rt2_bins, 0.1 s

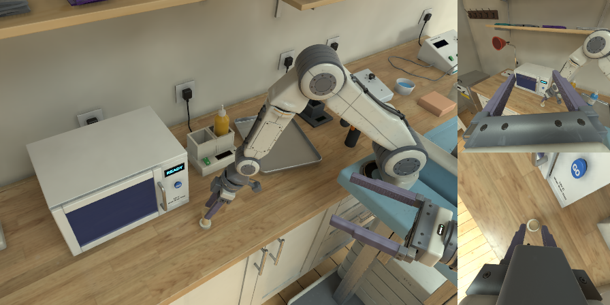R 671 -453 81, 33 -23 -92, -57 -82 0, 33. L 643 -88 513, 40 -91 -7, -90 -41 16, 80. Camera 1011 72 937, -43 -57 -70, -83 56 6

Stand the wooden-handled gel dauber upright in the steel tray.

0 131 126 121 128 128 128 148 128 128 128 128 128 128 0
